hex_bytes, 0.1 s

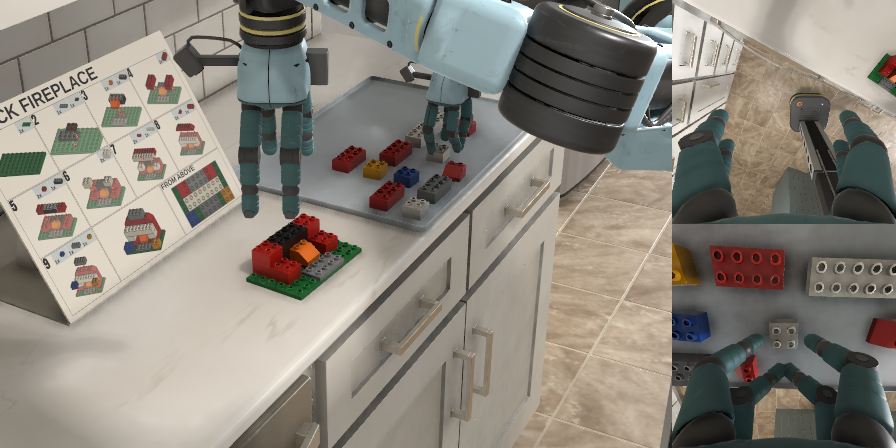R 184 772 1689, 0 100 0, 46 0 89, 41, tips 19 -28 131, 19 29 131, -19 5 131, -19 -4 131. L -60 452 925, 0 100 0, 8 0 100, 112, tips 19 66 131, 19 -66 131, -19 -66 131, -19 66 131. Base. Camera 1726, -1 48 88, 100 1 0

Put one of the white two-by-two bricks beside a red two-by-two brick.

8017FD822800800800A35800800800800800800800800800800800800800800800800800800000800800800800800800800800800800800800800800800
